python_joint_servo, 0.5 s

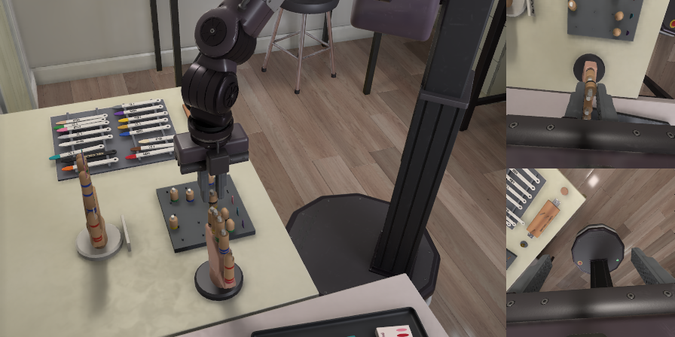R joints 156 -5 -135 97 -28 59 -161, 442 36 1143, 0 0 -100, 0 -100 0, 110. L joints -1 139 -63 104 -21 36 -130, 217 641 979, 0 0 -100, -75 -67 0, 15. Torso joints 738. Base. Camera -82 1253 1626, 26 -71 -66, -93 -37 3
right.servo_j([2.715, -0.081, -2.361, 1.693, -0.484, 1.031, -2.813])
right.gripper.move(0.110)
left.servo_j([-0.010, 2.421, -1.100, 1.807, -0.366, 0.629, -2.271])
left.gripper.move(0.015)
torso.move(0.738)
base.move(0.000, 0.000, 0.000)

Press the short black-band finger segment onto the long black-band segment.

left.servo_j([-0.030, 2.365, -1.098, 1.795, -0.356, 0.582, -2.267])
left.gripper.move(0.000)
